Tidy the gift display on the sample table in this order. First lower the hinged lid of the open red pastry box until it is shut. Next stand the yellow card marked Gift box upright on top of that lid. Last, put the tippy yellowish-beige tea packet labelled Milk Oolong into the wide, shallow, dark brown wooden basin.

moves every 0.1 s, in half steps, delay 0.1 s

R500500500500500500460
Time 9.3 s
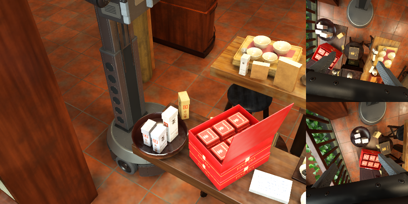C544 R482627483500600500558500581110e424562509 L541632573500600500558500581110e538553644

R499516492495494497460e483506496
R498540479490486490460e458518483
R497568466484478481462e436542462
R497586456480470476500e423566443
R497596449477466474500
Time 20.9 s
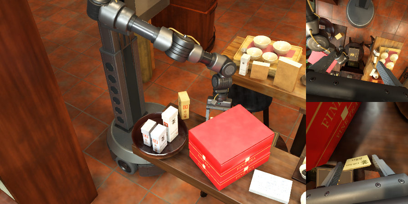C544 R558792509490594468404499527079e516691527 L541646573500600500558500581110e538567644

hold
hold
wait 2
R500500500500500500496
hold
hold
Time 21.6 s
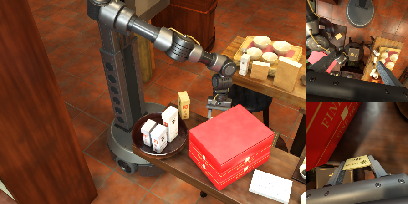C544 R558792509490594468404499527060e516691527 L541646573500600500558500581110e538567644

R500494500
R500468497500498500500
R501438496500494500500
R502412487500486500500
R502398480500478500500
R504390473500474500500
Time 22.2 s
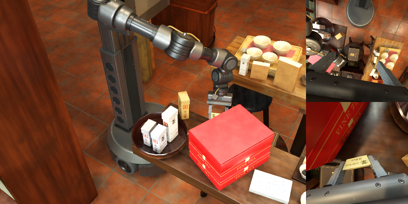C544 R559778507493594466402500520060e515678514 L541646573500600500558500581110e538568644

R504392473500472500500e490402449
R504392473500472503500e491396461
R504392471500472503500e482404463
R505398462502470501500e470416459
R507410449500468500500e466424461
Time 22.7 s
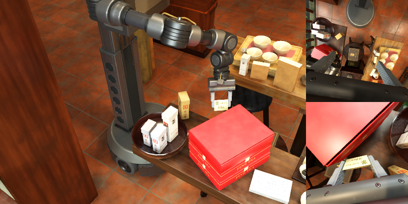C544 R560752500500594466400500497060e511657504 L541646573500600500558500581110e537568644

R508438430500468500500e463448462
R511462415500470500500
R510488409500472500500
R510506409498474499500e467512467
R510514409498476499500
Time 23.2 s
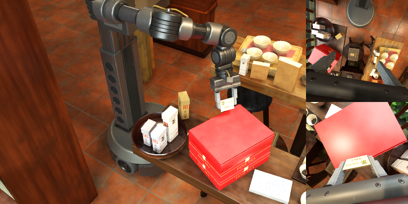C544 R562738480510594468405499467060e501646493 L541646573500600500558500581110e538568644

R510518414500478500500
R508524423500480500500
R507530441500484497500
R504532466498492499500
R502532487
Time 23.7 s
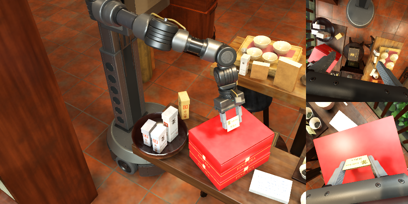C544 R564744460516594470412500452060e498653490 L541646573500600500558500581110e537568644

R501518498
R499506502
hold
hold
R500502500500500500514
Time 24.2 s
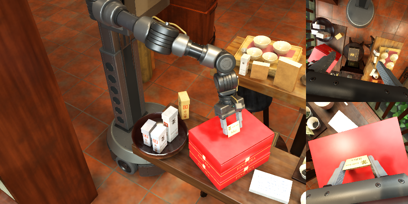C544 R564747459516594470413499452060e499655491 L541646573500600500558500581110e537568644

hold
hold
hold
hold
R499484504
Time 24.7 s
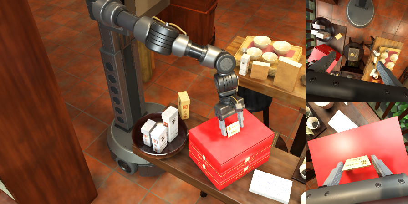C544 R564747459516594470413499452074e499655491 L541646573500600500558500581110e537568644

R496462509
R490446517502500501500
R480442528504502501500
R468462548506506502500
R453494572509510504500
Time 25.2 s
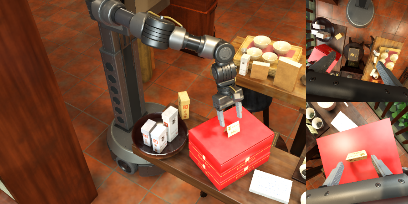C544 R560736465515595471412500453074e494646487 L541646573500600500558500581110e537568644

R445518588514512505500
R440528595514514505500e482504484
R438532598514514505500e488510489
R437532600515514506500e488514489
R437532600515514506500e491520491 Le499504502
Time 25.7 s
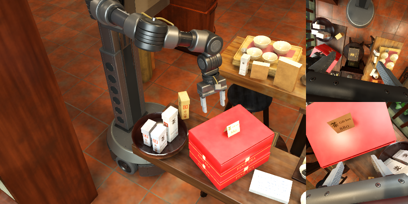C544 R545742490509598481407502464074e489647483 L541646573500600500558500581110e538567643

R439530599515514506500e493520493
R438530598515514506500e498526496 Le496504502
R438528598515514506500e503526502
R438532598515514506500
R442528596515514506500
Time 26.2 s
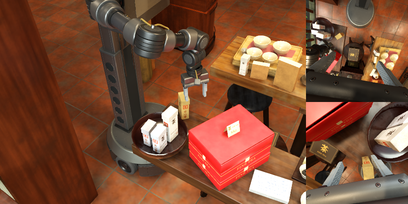C544 R529750516503600493403501476074e489654483 L541646573500600500558500581110e537568644

R448524583514512505500
R461518565510508503500
R475512541506504502500
R490506517503502502500
hold
